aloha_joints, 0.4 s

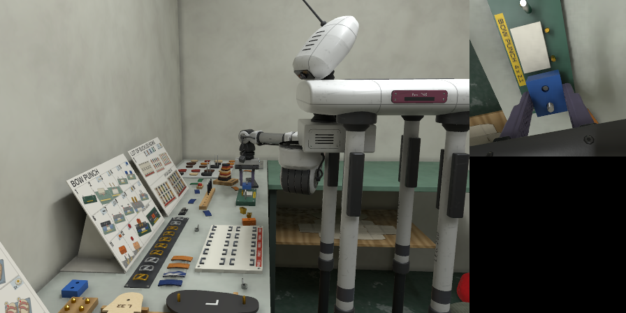R joints 112 99 -93 80 -81 88 58, 426 -567 58, 1 0 -100, 100 -1 1, 41. Torso joints 550. Base. Camera 365 1186 516, 7 -98 -18, -100 -7 -1
[1.956, 1.722, -1.616, 1.391, -1.410, 1.543, 1.014, 0.37, 0.550, 0.000, 0.000, 0.000]

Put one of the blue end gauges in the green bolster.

[1.956, 1.709, -1.627, 1.395, -1.420, 1.529, 1.016, 0.28, 0.550, 0.000, 0.000, 0.000]
